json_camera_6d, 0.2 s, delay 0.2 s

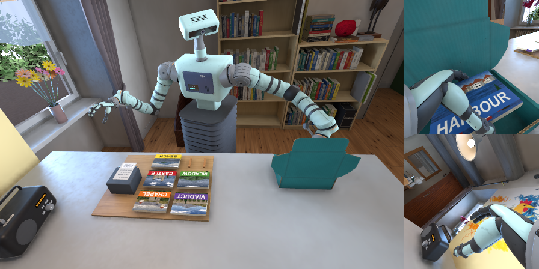R -535 -83 995, -30 93 -23, -33 -32 -89, 66, tips 13 0 105, 18 78 105, 3 79 105. L 462 128 901, -50 67 55, 11 -58 81, 81, tips 14 17 99, 18 -97 99, 3 -96 101. Base. Camera 1494, -8 -82 -57
{"right": {"position": [-0.535, -0.083, 0.995], "rotation": [0.895, 0.196, -0.400, -0.326, -0.324, -0.888], "gripper": 0.066, "thumb": [0.013, 0.000, 0.105], "index": [0.018, 0.078, 0.105], "middle": [0.003, 0.079, 0.105]}, "left": {"position": [0.462, 0.128, 0.901], "rotation": [-0.858, -0.466, -0.216, 0.111, -0.579, 0.808], "gripper": 0.081, "thumb": [0.014, 0.017, 0.099], "index": [0.018, -0.097, 0.099], "middle": [0.003, -0.096, 0.101]}, "base": [0.000, 0.000, 0.000]}

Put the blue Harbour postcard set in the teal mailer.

{"right": {"position": [-0.535, -0.084, 0.995], "rotation": [0.895, 0.197, -0.400, -0.326, -0.325, -0.888], "gripper": 0.066, "thumb": [0.013, 0.000, 0.105], "index": [0.018, 0.078, 0.105], "middle": [0.004, 0.079, 0.105]}, "left": {"position": [0.466, 0.178, 0.934], "rotation": [-0.857, -0.469, -0.214, 0.111, -0.573, 0.812], "gripper": 0.081, "thumb": [0.013, 0.002, 0.104], "index": [0.017, -0.086, 0.103], "middle": [0.003, -0.090, 0.102]}, "base": [0.000, 0.000, 0.000]}
